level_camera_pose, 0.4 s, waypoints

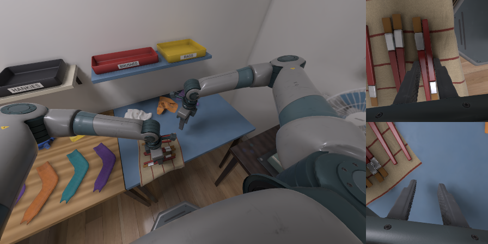R 2 554 455, -15 99 9, 49 0 87, 43. L -124 633 277, 0 100 0, 33 0 -94, 27. Base. Head -23 49. Camera 650, 0 76 65, 100 0 0
R501639364485599509549500587043 L469658319500600500533500406027 B500500500 E500500

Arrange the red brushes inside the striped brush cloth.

L469658319500600500533500406021
